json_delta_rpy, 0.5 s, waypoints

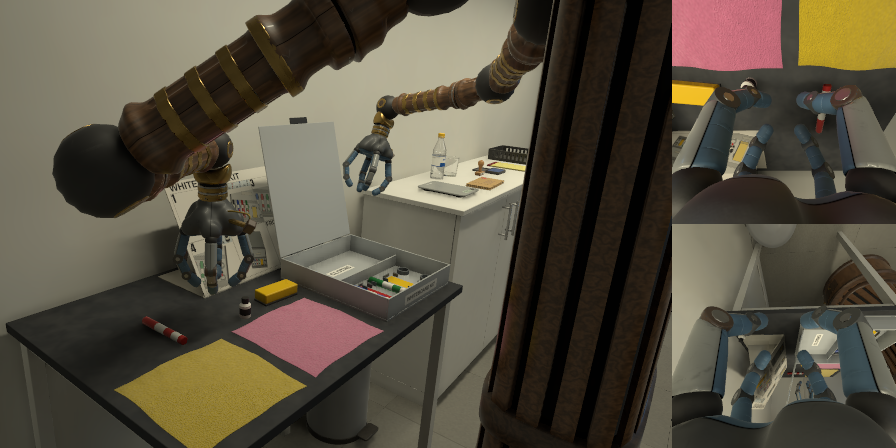R 693 -592 184, 2 41 -91, -68 68 29, 69, tips 0 -44 179, 45 0 179, 0 44 179, -44 0 178. L 579 145 113, 0 0 -100, -70 71 0, 56, tips 0 38 179, 37 0 179, 0 -38 179, -38 0 179. Base. Camera -204 799 560, 56 -78 -30, -80 -60 6

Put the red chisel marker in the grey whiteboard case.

{"right": {"position": {"x": 0.1, "y": 0.0, "z": -0.1}, "thumb": {"thumb_x": 0.0, "thumb_y": -0.1, "thumb_z": 0.0}, "index": {"index_x": -0.4, "index_y": 0.2, "index_z": 0.0}, "middle": {"middle_x": 0.1, "middle_y": 0.1, "middle_z": -0.1}, "ring": {"ring_x": -0.1, "ring_y": 0.0, "ring_z": -0.1}}, "left": {"position": {"x": 50.2, "y": 89.8, "z": -30.5}, "rotation": {"roll": 0.0, "pitch": 0.2, "yaw": 0.9}, "thumb": {"thumb_x": 0.0, "thumb_y": 0.1, "thumb_z": 0.0}, "index": {"index_x": -0.4, "index_y": 0.0, "index_z": -0.4}, "middle": {"middle_x": -0.1, "middle_y": -0.1, "middle_z": 0.0}, "ring": {"ring_x": 0.4, "ring_y": 0.0, "ring_z": 0.4}}}
